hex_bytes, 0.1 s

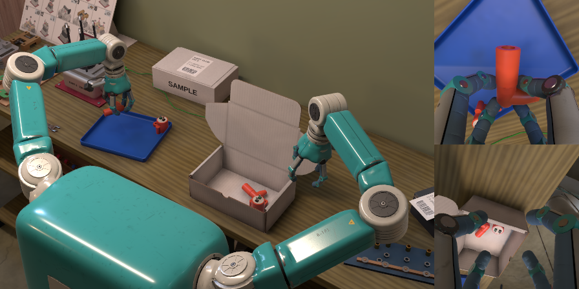R 206 1095 1186, -14 99 9, -85 -8 -52, 60, tips 0 -37 123, 37 0 123, 0 36 123, -37 0 123. L -314 1196 1600, 1 100 -1, -96 2 29, 25, tips 0 22 123, 22 0 123, 0 -17 123, -20 0 123. Base. Camera 1296, -1 64 76, 100 1 0

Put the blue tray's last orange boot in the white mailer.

80080080080080080087980080080080080080080080080080080080084A75C7C38018038B4EAF800800800800800800800800800800800800800800800
